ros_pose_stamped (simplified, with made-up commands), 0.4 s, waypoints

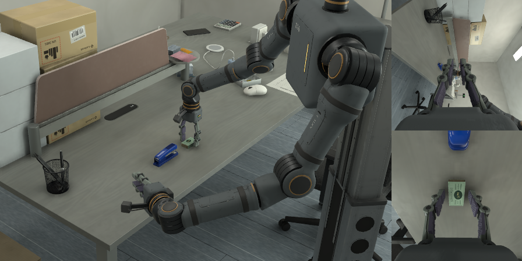R 328 -575 23, 0 0 -100, 71 -71 0, 54. L 565 26 252, 32 -94 -14, 2 -14 99, 16. Camera 640 1387 1196, -15 -86 -49, -99 14 4
right_pose: {position: {x: 0.3278, y: -0.5752, z: 0.0227}, orientation: {x: 0.924, y: 0.381, z: 0.000, w: 0.000}}
right_gripper: {position: 0.0544}
left_pose: {position: {x: 0.5648, y: 0.0262, z: 0.2523}, orientation: {x: 0.745, y: 0.115, z: 0.118, w: 0.647}}
left_gripper: {position: 0.0155}

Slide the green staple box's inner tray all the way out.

right_pose: {position: {x: 0.3278, y: -0.5752, z: 0.0224}, orientation: {x: 0.924, y: 0.382, z: 0.000, w: -0.001}}
right_gripper: {position: 0.0322}
left_pose: {position: {x: 0.5648, y: 0.0262, z: 0.2524}, orientation: {x: 0.745, y: 0.115, z: 0.118, w: 0.647}}
